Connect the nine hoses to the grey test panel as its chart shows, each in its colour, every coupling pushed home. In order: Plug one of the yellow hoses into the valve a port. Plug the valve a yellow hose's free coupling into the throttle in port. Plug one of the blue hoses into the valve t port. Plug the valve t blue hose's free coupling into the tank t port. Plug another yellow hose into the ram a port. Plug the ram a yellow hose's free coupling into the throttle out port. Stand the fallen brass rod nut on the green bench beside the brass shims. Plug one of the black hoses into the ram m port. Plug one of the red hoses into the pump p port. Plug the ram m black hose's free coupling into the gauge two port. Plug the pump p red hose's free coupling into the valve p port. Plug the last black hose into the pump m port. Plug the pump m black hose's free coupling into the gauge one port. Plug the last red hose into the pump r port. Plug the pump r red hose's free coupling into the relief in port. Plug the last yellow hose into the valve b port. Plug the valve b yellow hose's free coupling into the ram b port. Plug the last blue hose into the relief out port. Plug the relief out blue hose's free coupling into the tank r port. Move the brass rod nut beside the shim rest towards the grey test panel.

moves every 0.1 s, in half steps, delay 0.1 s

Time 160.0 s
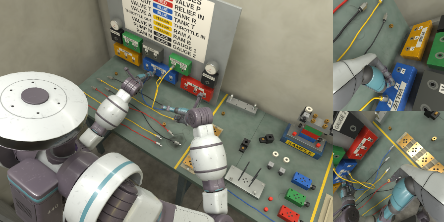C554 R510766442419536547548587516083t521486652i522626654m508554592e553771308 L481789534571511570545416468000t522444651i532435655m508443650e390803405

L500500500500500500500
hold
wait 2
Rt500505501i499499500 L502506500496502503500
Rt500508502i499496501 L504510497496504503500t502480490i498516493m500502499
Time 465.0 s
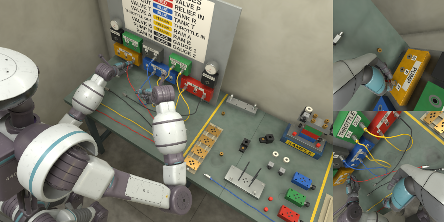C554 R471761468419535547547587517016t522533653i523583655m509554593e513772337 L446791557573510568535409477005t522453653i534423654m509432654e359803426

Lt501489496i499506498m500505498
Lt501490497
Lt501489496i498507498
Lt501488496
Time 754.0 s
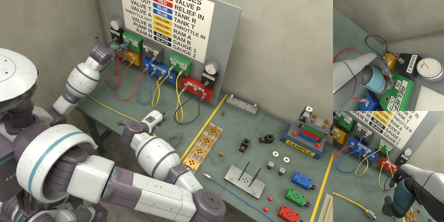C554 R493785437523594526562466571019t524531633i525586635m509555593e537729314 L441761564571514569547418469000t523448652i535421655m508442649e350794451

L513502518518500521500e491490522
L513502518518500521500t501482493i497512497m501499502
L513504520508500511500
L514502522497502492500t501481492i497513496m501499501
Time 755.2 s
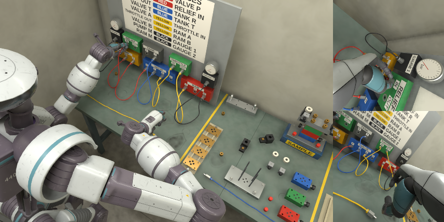C554 R493785437523594526562466571019t524531633i525586635m509555593e537729314 L441760565571513569543414472000t522448652i535422655m507444648e352794452

hold
Lt503472487i497517494m500502500
hold
L512508514t503470486i497518494
L509508509
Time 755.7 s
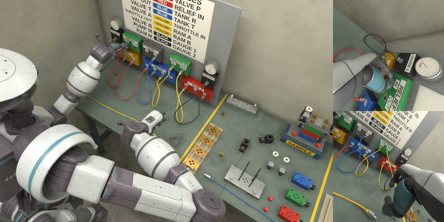C554 R493785437523594526562466571019t524531633i525586635m509555593e537729314 L441760565571514569546417469000t523447652i535422655m507445648e351794452

L507508503
L502508500i496518494m500503499
L500508498
hold
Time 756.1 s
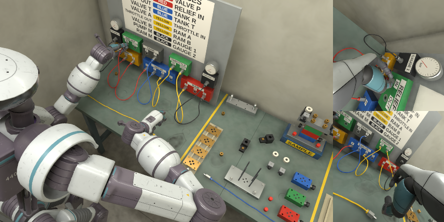C554 R493785437523594526562466571019t524531633i525586635m509555593e537729314 L441761565571513569546417469000t523447652i536422655m507444649e351794452

L502508498m500505498e492500501
hold
hold
L500500502500500500500
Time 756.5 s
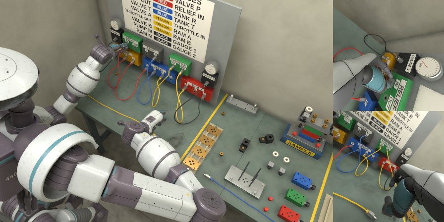C554 R493785437523594526562466571019t524531633i525586635m509555593e537729314 L441761565571513569546417468000t523447652i536422655m507444649e350794452

hold
Lt503469485i495519494
hold
hold
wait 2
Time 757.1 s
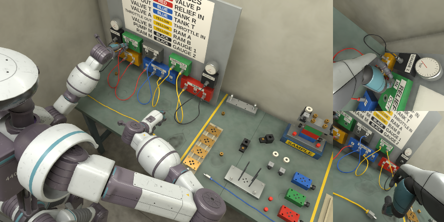C554 R493785437523594526562466571019t524531633i525586635m509555593e537729314 L441760565571513569546417468000t523447652i535422655m507444649e350794452

hold
Rt500502500i500498500 L500504500t503470486m500504498
Rt500503499i500497499 L500508498t501483492i497513495m501496501
Rt500501500i500499500 Lt499505499i498502498m501482504
Rt500502499i500498499 Lt498519501i499496500m501480505
Rt501505498i501494498m500500497 Lt498521501i499495499m501476506
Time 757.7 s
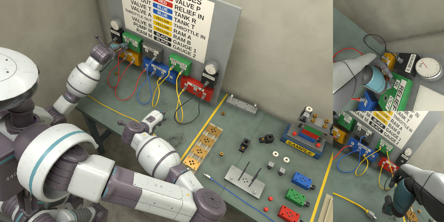C554 R493785437523594526562466571016t524533633i526584635m509555593e537729314 L441761565571513569546417468000t523449652i535420655m508440648e350794451

R500502502t500499500i500499500m499500500 L498500500t498518501i498497499m501473506
R500514500497504505500t500499501i500502501m500500501 L481488497t500506500i499498500m501488502
R497530496491508509500 L458480489498502500500i500500501m500497501
R495548495486510514500 L433476476498510502500m500503500e461510486
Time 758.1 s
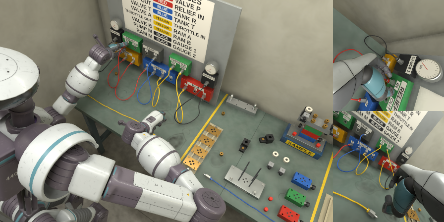C554 R493788437521595523564469570015t524533633i526582635m508554593e537730314 L438760564571513569546417468034t521469653i533416654m509413655e349795451

R495560493481514519500 L419476464497520505500i500501500m500503500e450516476
R495568493479516522500 L415482453495530505500
R495564493481514519500 L416484447495536505500
R497550494486512514500 L418488442495538507500e390494497
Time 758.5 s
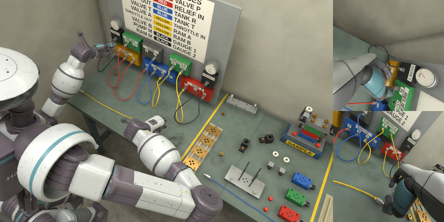C554 R492801435509599509574488566015t524533633i526583635m509555593e536735319 L422756554581517556543417464031t522468653i533417655m509417655e337797447

R497532496489508510500 L426488441495540507500e391488499
R500516498495504505500 L445492438493540507500e407484499
R500506500 L469500432493540507500e410478506
L506510426493540509500e433480509
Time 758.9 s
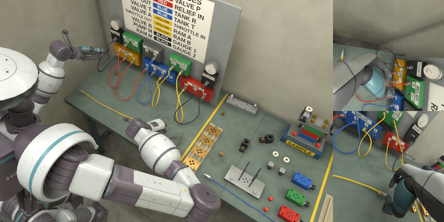C554 R491807434503600502578496563015t524533633i526583635m509555593e535738321 L410754542591522535537418457031t522468653i533417655m509417655e316795446

L538522421493540509500e469488509
L560522421493538509500e497494509
L566528420493536509500e510498511
L570526420493536507500e518498513
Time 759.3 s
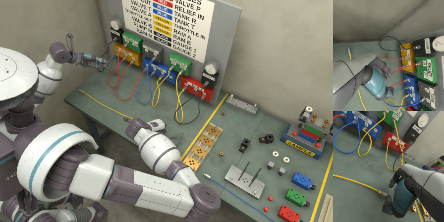C554 R491807434503600502578496563015t524533633i526583635m509555593e535738321 L416758524595530508529418452031t522468653i533417655m509417655e308793447

L570528420493536507500
L570526422493534507500
L570526422493534509500
L570526420493536509500
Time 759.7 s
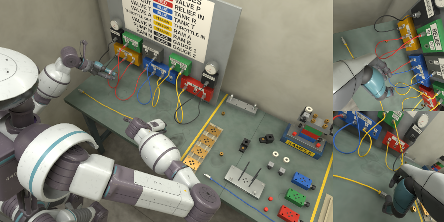C554 R491807434503600502578496563015t524533633i526583635m509555593e535738321 L432764504591535479521417449031t522468653i533417655m509417655e313793449

L572526420493536509500
L570528422493534507500
L570526422495534507500
L570526422495534507500
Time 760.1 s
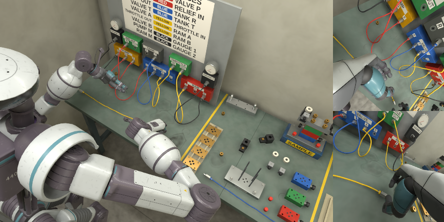C554 R491807434503600502578496563015t524533633i526583635m509555593e535738321 L446769488582539458514415449031t522468653i533417655m509417655e323793453

L567522426495532507500e549490525
L553520441495524507500e534486525
R500500500 L534514460497516505500
L515506481498508502500
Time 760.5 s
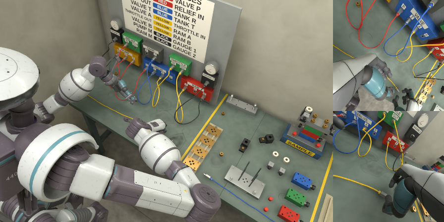C554 R491807434503600502578496563015t524533633i526583635m509555593e535738321 L459774472569541440507414449031t522468653i533417655m509417655e333792457

L505502493
hold
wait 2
Lt500504502i500493502m499505497
Lt499518503i496478503m498520483
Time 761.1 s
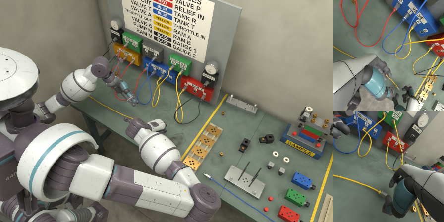C554 R491807434503600502578496563015t524533633i526583635m509555593e535738321 L461775470566541437506414450031t522468653i533417655m509417655e335791457

Lt500534501i494465501m498526463
Lt500538497i490464496m500523452
Lt501528496i493476495m501510462
Li494489496m501500478
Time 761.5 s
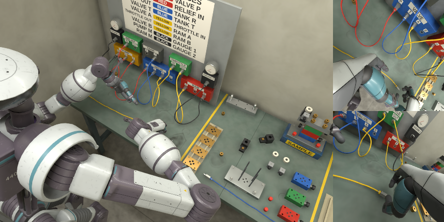C554 R491807434503600502578496563015t524533633i526583635m509555593e535738321 L461775470566541437506414450072t521504654i525377655m507446609e335791457

Lm501499490
hold
Li500499500m500500498
Lm500500499
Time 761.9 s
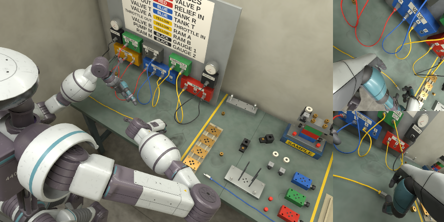C554 R491807434503600502578496563015t524533633i526583635m509555593e535738321 L461775470566541437506414450085t522513652i521371653m508446594e335791457

hold
Lt500498501
R500510500 L500500500500502500500t500491501i500504501
R502526500500498502500e498502500 Lt500488501i500507502
R502534500e500502498 Lt500487501i500509502
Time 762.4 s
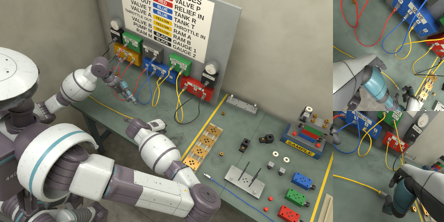C554 R491808434503600502578496563015t524533633i526583635m509555593e534738321 L461775470566541437505414450081t522510653i522372653m508446593e335791457

R504534501 L500500500t500489500i500510501
R502532500 Lt500489500i500511500
R500530500 Lt500489500i500510500
R500520500 Lt500489500i500510500
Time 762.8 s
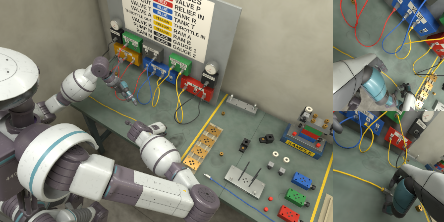C554 R491815434502600502577497564015t524533633i526583635m509555593e534739321 L461775470566541437505414450059t522495653i522385655m508446593e335791458

Lt500489500i500510500
Rt500499500 Lt500490500i500510500
Lt500491500i500510500
Rt500499501 Lt500492500i500510500
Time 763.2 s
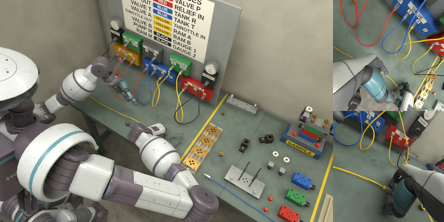C554 R491817434502600502577497564015t524534633i526583635m509555593e533740321 L461775470566541437505414450039t522481653i522398655m508446593e335791458

Rt500501501i500499500 Lt499492500i500511500
Rt500504500i500495500 Lt500491500i501511500
Rt500504500 Lt500499499i500504499
Ri500495500 Lt501488497i502514497m500500497
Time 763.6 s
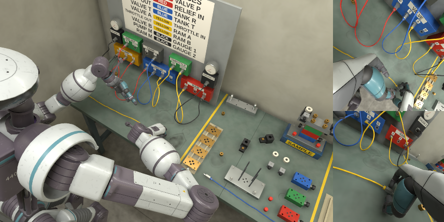C554 R491817434502600502577497564014t524534633i526583635m509555593e533740321 L461775470566541437505414450025t521473653i522409655m508446593e335791458

Ri501495500 Lt500499500i500503500m500499500
Rt500502501 Lt500499501i500501501m500500501
Ri501496501 Lt500497500i500503500m500500501
Rt500503500i500496500 Lt502480495i503520495m500500496
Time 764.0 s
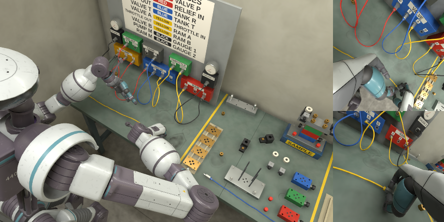C554 R491817434502600502577497564007t524538633i527575635m509555593e533740321 L461775470566541437505414450015t522467653i523417655m509445592e335791458

Rt500500499i500499500 Lt500498500i500502500m500501500
Rt500504498i500496498m500500497 Lt499507502i499492502m500500501
Rt501508497i501493496m500499496
Rt501509497i501492496
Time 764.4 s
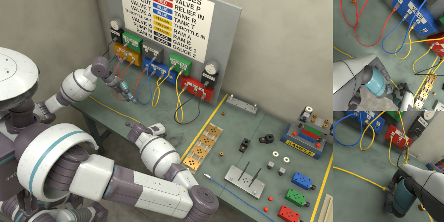C554 R491817434502600503577497564005t524538633i527573635m509555593e533740321 L461775470566541437505414450002t522458651i524426653m509446591e335791458

Rt502510497i502491496m500500496 Lt500502500
R500498500m500500496
R500484500i502491496m500500496
R500468502t501510496i501490496m500500496
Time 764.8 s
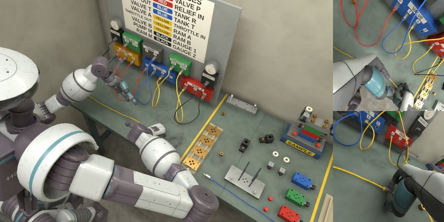C554 R491817434502600502577497564003t524540633i527572635m509554587e533740321 L461775470566541437505414450015t521467653i523417655m509446593e335791458

R497450509504492497500
R494436515507486495500t501510496i502490495m500500496e512472496
R491432520511480494500e513468492
R490438524515476492500i502490495m500501497e510470486
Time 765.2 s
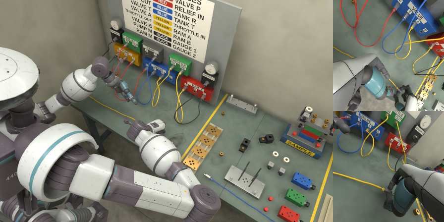C554 R491809435503600504575495566001t524541633i527572635m509554583e535737320 L461775470566541437505414450016t521467653i523417655m509446593e335791458

R491454522515474492500e507476483
R491464522515474492500
R493478519515474494500
R493480519517474493500
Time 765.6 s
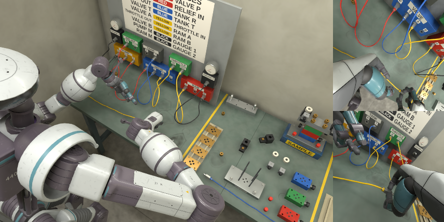C554 R489797441508598517559482578001t524542633i527572636m509555580e537732318 L461776470566541437505414450016t521467653i523417655m509446593e335792458

R493484517517474493500
R493486517517474491500
R493484519517474491500
R493486519515474494500 L502502500
